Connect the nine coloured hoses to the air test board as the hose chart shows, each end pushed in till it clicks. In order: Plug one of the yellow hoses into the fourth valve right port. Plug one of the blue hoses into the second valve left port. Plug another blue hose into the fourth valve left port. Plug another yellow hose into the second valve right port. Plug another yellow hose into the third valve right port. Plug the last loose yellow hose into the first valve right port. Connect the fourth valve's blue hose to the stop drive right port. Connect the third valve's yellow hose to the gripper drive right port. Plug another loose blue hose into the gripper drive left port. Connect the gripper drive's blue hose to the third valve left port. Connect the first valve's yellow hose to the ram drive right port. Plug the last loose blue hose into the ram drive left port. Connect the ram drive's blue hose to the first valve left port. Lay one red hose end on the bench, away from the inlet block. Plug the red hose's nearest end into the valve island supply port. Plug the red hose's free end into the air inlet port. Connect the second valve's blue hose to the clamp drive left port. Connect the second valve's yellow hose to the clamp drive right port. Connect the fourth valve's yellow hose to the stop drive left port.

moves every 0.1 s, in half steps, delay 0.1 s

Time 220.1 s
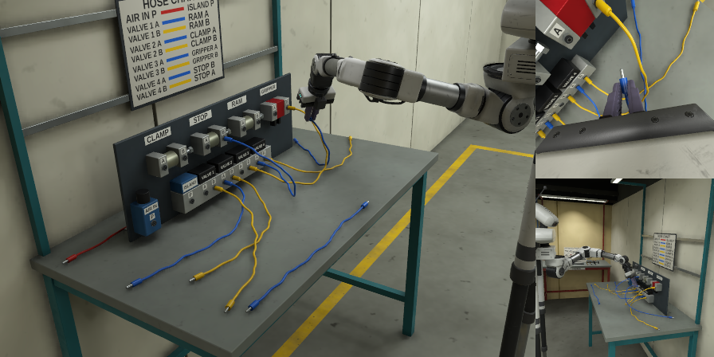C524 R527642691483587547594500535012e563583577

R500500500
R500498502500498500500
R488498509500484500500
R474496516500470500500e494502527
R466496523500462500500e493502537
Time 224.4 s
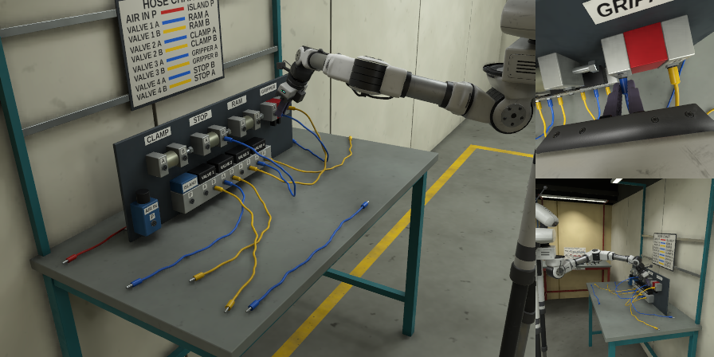C524 R502642706459587529557500582012e561588605

hold
hold
hold
hold
R506494499
R519478496
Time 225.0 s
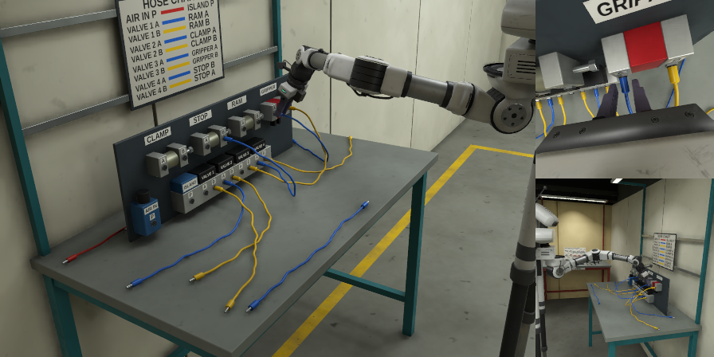C524 R502642706459587529557500582026e561587605

R539464501
R561458510
R578464527e505484505
R586480543
R587504558500502500496
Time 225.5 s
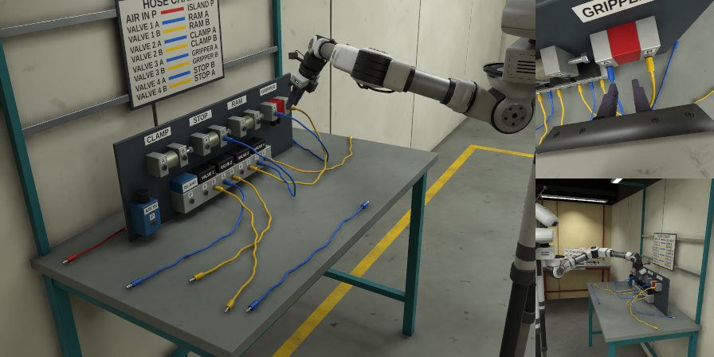C524 R517633710459587529557500582026e562582605

R579522566500506500500
R565542571500512500500e506518555
R549558573500518500500e503532556
R532572573500524500500e502546554
R516580570500524498500e502552552
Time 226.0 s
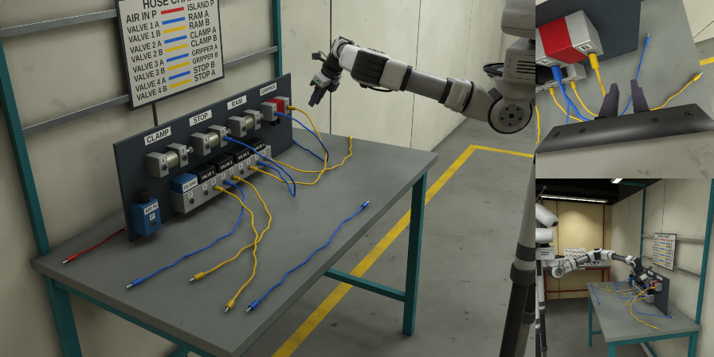C524 R534643727462587532565501576022e563589620

R501588564500524498500
R488590559500524500500
R477592552500524500500
R470590548502524500500e512566544
R466582541502522500500
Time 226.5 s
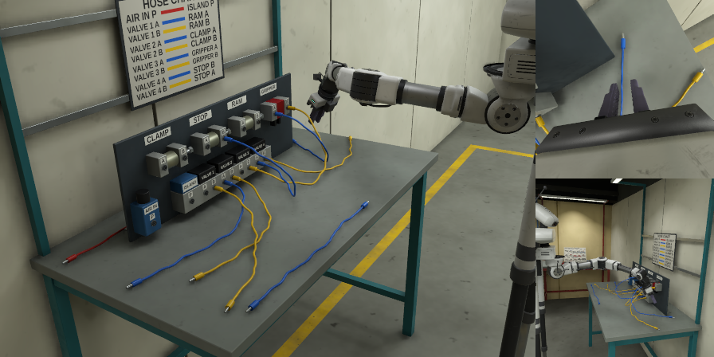C524 R532666743471587539580500560022e565606633

R466568533501518502500
R470554522500514500500
R477540517502508500500
R485524511502504500500
R493512504
